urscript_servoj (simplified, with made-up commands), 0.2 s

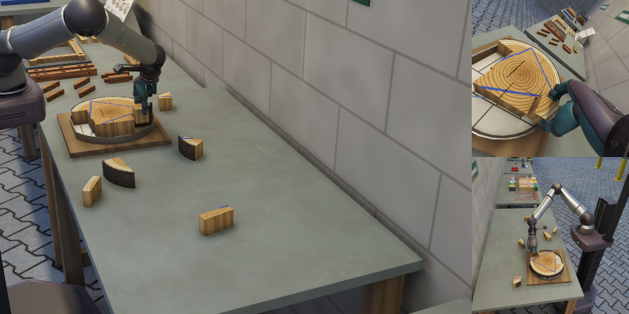R joints 60 65 61 105 -24 39 -78, 477 2 101, 0 2 -100, 19 98 2, 41, tips 15 18 124, 24 74 125, 6 74 125, -10 42 56, -22 41 51. Torso joints 770. Base. Camera -326 -1856 892, 48 76 -44, 85 -53 1
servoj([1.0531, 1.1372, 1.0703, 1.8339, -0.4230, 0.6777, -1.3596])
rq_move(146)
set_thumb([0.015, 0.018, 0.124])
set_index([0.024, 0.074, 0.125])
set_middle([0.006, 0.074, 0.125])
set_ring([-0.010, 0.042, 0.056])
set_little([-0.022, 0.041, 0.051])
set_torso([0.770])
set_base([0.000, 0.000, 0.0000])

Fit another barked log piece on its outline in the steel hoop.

servoj([1.0851, 1.1894, 1.0799, 1.8390, -0.4208, 0.6684, -1.4000])
rq_move(185)
set_thumb([0.017, 0.045, 0.117])
set_index([0.022, 0.061, 0.122])
set_middle([0.006, 0.061, 0.121])
set_ring([-0.010, 0.042, 0.057])
set_little([-0.021, 0.041, 0.051])
